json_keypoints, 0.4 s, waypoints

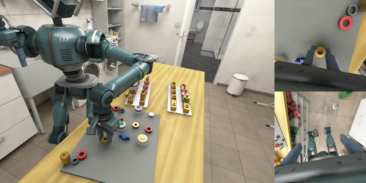R 347 -63 1152, 0 0 -100, 0 -100 0, 110. L 491 352 911, 0 0 -100, -40 -91 0, 30. Base. Camera 870 473 1383, -85 -1 -52, -5 100 6
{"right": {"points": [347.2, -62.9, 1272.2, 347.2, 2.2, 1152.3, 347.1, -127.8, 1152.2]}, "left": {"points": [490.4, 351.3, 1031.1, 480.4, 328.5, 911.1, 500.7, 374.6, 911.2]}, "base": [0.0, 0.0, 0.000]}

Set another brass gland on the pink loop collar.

{"right": {"points": [346.9, -62.8, 1272.3, 347.0, 2.2, 1152.3, 346.9, -127.8, 1152.2]}, "left": {"points": [392.2, 454.6, 1085.2, 388.0, 445.5, 965.2, 396.1, 463.8, 965.2]}, "base": [0.0, -0.2, 0.000]}
